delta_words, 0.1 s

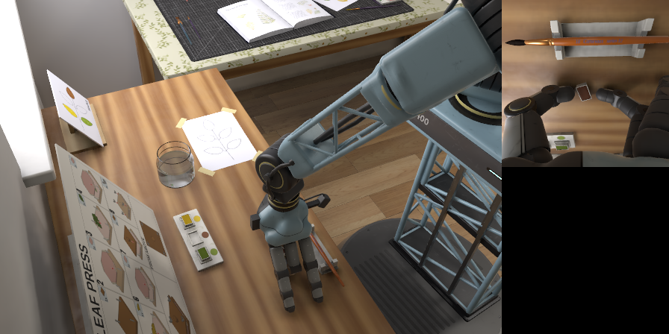R 69 907 630, 1 100 -1, 34 -1 -94, 35, tips 0 -30 157, 30 124 157, 0 28 160, -30 125 157. Camera 910, 1 71 70, 100 -1 0

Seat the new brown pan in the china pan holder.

R down 1 tipaway 0 open 1t500499500i500500500m500500500r500500501
